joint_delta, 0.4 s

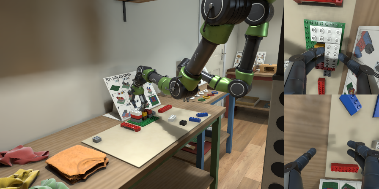R joints 0 3 110 -40 -101 -113, 483 -287 901, 0 1 -100, -19 98 1, 74, tips 0 -46 146, 12 45 147, -12 45 147. L joints -21 29 72 -13 -66 -159, 659 20 885, -6 1 -100, 100 -3 -6, 30, tips 0 23 144, 12 -24 146, -12 -23 146. Torso joints 656. Base. Camera -192 996 1317, 62 -74 -26, -77 -63 -4

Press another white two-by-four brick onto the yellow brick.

R500500501500500500501t500500500i500501500m500500500 L503511519504481493514t500508500i500493500m500493500 B500500500
